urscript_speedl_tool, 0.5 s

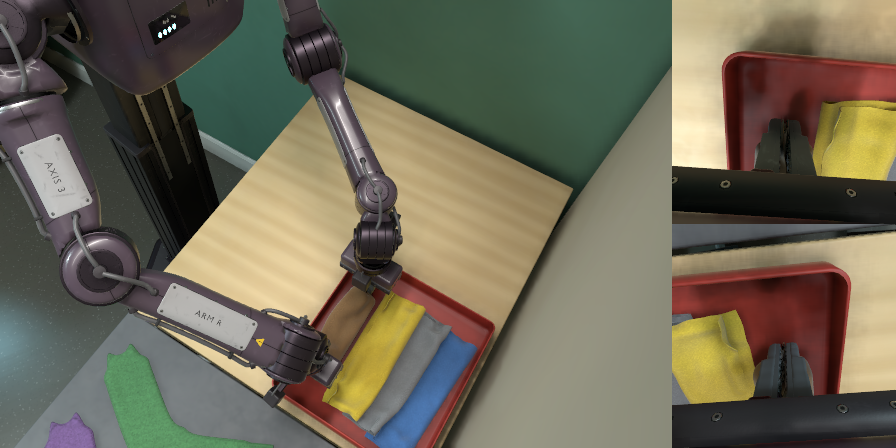R -18 1119 308, 8 99 12, -84 0 54, 4. L 88 1122 476, 0 100 0, 84 0 -54, 6. Base. Camera 1957, 2 88 48, 100 -2 0

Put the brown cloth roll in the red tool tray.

speedl(in_tool([0.004, 0.003, 0.020, 0.00, 0.00, 0.00]), a=5) # right
rq_move(245) # right
speedl(in_tool([-0.001, -0.003, 0.020, 0.00, 0.00, 0.00]), a=5) # left
rq_move(244) # left
set_base([0.000, 0.000, 0.000])
